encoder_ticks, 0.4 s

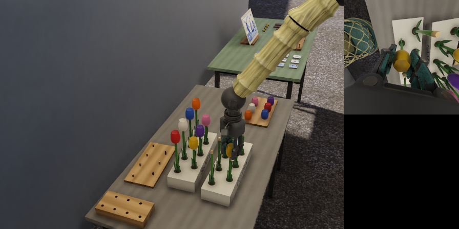R joints 148 -13 13 111 7 -35 128, 664 -24 207, 0 0 -100, 90 -44 0, 36. Torso joints 617. Base. Camera 460 1028 1043, 33 -78 -53, -93 -36 -5
3729,1895,2196,3310,2131,1650,3507,36,617,0,0,2048

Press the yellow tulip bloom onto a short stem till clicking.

3719,1891,2196,3308,2134,1659,3507,26,617,0,0,2048
